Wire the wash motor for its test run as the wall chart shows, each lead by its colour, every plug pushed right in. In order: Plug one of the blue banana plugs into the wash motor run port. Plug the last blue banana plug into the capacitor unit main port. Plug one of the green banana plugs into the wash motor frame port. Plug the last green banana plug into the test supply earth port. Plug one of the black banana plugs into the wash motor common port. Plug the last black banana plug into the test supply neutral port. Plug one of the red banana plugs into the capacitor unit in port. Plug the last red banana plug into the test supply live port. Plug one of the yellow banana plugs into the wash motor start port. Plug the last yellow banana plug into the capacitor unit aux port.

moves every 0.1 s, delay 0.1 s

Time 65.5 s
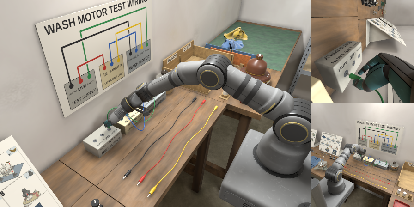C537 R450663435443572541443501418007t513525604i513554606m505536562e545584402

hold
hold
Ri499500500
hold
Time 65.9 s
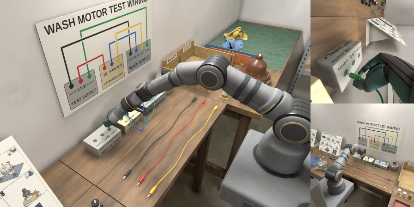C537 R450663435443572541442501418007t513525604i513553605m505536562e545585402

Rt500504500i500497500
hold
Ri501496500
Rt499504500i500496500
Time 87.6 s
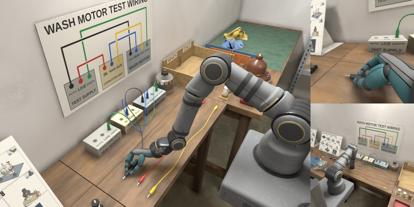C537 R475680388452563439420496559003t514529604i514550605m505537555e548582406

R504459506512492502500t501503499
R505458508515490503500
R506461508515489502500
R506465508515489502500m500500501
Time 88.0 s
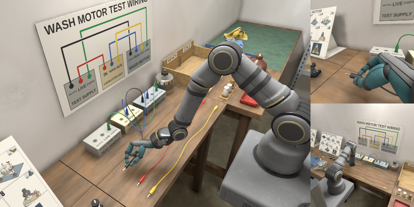C537 R476669390455569444415487551002t515529604i514550604m506537556e553571403

R505472506512491502500i500497500
R503480505509494502500
R502488503505496501500
hold
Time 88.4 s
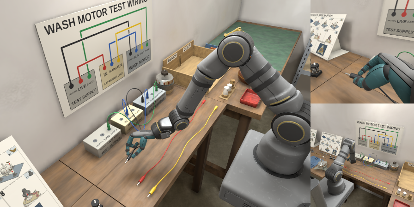C537 R478662392458575448412480543002t515529604i513550605m506537557e557565401

hold
hold
hold
R498497501504498501500
R496495502509495502500
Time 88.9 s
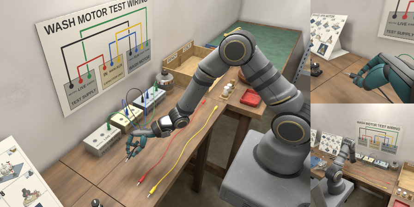C537 R478661392459575449411480541002t515529604i513550605m506537557e558565401

R493491503517490503500
R491489503525486504500
R489486504531482505500
R488485505534480505500
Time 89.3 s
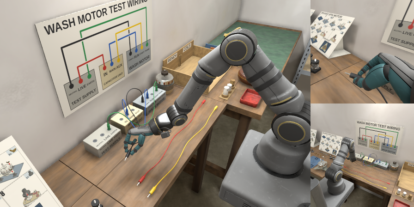C537 R475659393462584461408470525002t515529604i513550605m506537557e558563398

R487485505536479506500
R486485505537479506500
R486487506537479506500
R486488506537478506500
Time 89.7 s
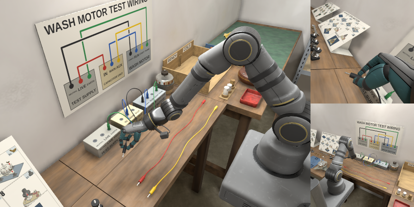C537 R471655395463592486408462491002t515529604i513550605m506537557e558560393

R485490506537478506500
R485492506537478506500e494499484
R484494507537479506500
R484495508537479506500i501496499
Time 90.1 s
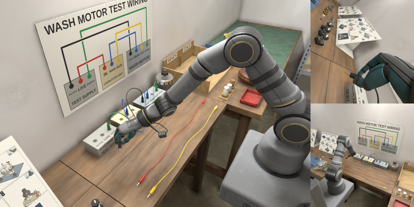C537 R466652399457589516418469453002t515529604i513550605m506537557e556560389

R483496509537479506500i501497499
R481497511537479506500i500497499
R474500516536479506500
R464503522534481505500
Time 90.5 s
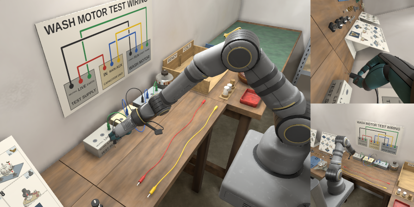C537 R459651403446576538432488427002t515529604i513550605m506537557e553561386

R455507530527485504500t500504499i501497499
R449511534519490503500t500505499i501496499m500500499
R452516533511494502500t500506499i501495498m500500498
R459520529i501493498
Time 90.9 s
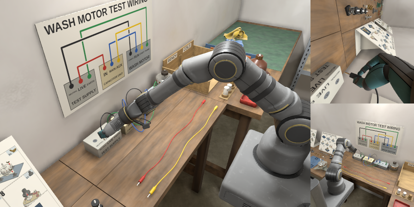C537 R446654412440566545441502419001t515530604i514549605m506537556e545572388

R471521521503498501500t500507498m500500498
R482520514i501492498m500500498
R490514508t500508497i501492497
Rt500507498i501493498m500501498
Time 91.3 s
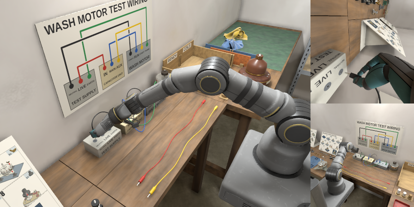C537 R439660417439564546443504418001t515530604i514549605m506537554e540583391

Rt500504499i500496499m500501500
R500501501t500503499i500498499m500500501
Ri500497499m500499503
hold
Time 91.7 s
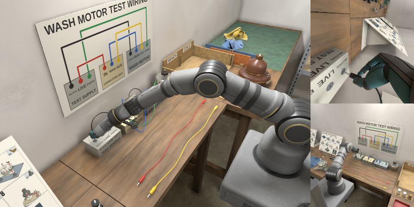C537 R438661417439564546442504418001t515529604i513550605m506537554e540584391

hold
hold
hold
R501501500
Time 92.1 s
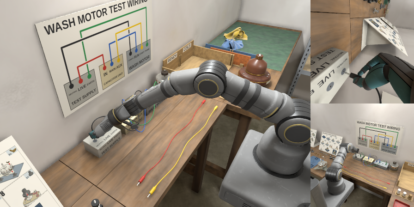C537 R438661417439564546442504418001t515530604i513550605m506537556e540584391

R502503500
R502506499
R502506500
R501505500
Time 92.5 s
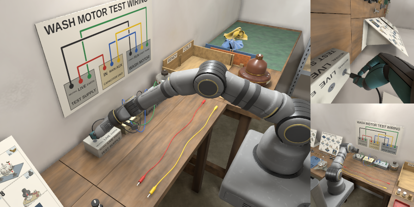C537 R439662417439564546442504418001t515530604i513550605m506537556e540585391

hold
hold
hold
Rt499502500i500497499m500500501
Rt500501500i500499500
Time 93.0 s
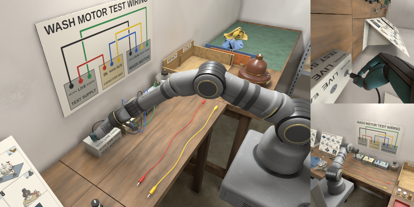C537 R439663417439564546442504418001t515530604i513550605m506537556e540585392

Rt500499500i500501500m500500499
Ri500502500m500500499
Rt500498500
hold
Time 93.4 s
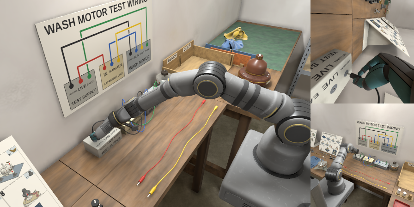C537 R439663417439564546442504418003t515528604i513551605m506537556e540585392

R500499501499500500500m500500501
R499498503498500500500t499499500m500499503
R498498504496500500500t499499500i500501500
R498498505m500499503
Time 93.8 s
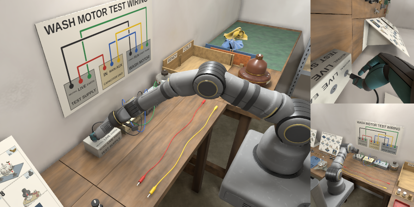C537 R438663417439565545442502418005t514527604i513552605m506536558e539585392

hold
Rt499499500m499501503
R500499501m499500502
Rm500500502
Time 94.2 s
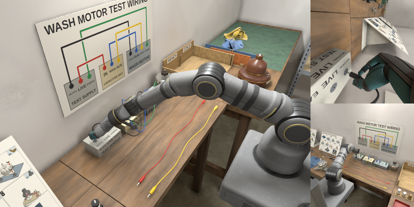C537 R438663418439566544442501418006t513526604i513553605m505536560e539586392

Rm500501501
Rm500501501
hold
R502499500
R503499499
R504499499
